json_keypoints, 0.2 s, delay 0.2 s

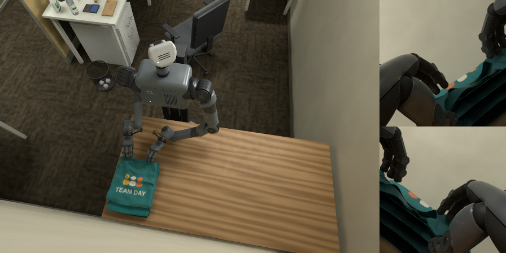R 380 -213 75, 80 20 -56, 54 14 83, 41, tips 17 18 124, 26 76 125, 6 75 124, -15 76 121. L 382 -77 78, 79 -24 -56, -54 16 -83, 42, tips 17 -17 124, 26 -76 125, 6 -76 125, -15 -76 121. Base. Camera 763 263 1557, -41 -7 -91, -16 99 0
{"right": {"points": [283.4, -237.1, 142.9, 363.0, -217.0, 50.2, 396.1, -208.4, 100.5], "thumb": [16.8, 18.3, 123.8], "index": [26.2, 75.7, 124.6], "middle": [5.6, 75.4, 124.3], "ring": [-15.2, 75.9, 120.9]}, "left": {"points": [287.2, -48.9, 145.7, 365.8, -72.5, 52.9, 399.1, -82.1, 104.0], "thumb": [16.9, -17.4, 123.8], "index": [26.2, -75.7, 124.6], "middle": [5.6, -75.7, 124.7], "ring": [-15.2, -75.7, 120.9]}, "base": [0.0, 0.0, 0.000]}

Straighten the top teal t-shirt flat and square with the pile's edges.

{"right": {"points": [294.1, -235.5, 142.9, 373.6, -215.4, 50.2, 406.9, -206.8, 100.5], "thumb": [16.9, 18.0, 123.8], "index": [25.7, 75.8, 124.5], "middle": [5.6, 75.5, 124.3], "ring": [-14.7, 76.0, 120.8]}, "left": {"points": [292.2, -48.0, 145.8, 370.9, -71.6, 53.0, 404.0, -81.1, 104.0], "thumb": [17.0, -17.6, 123.0], "index": [25.7, -75.8, 124.6], "middle": [5.6, -75.6, 124.0], "ring": [-14.7, -75.9, 120.8]}, "base": [-0.1, 0.0, 0.000]}
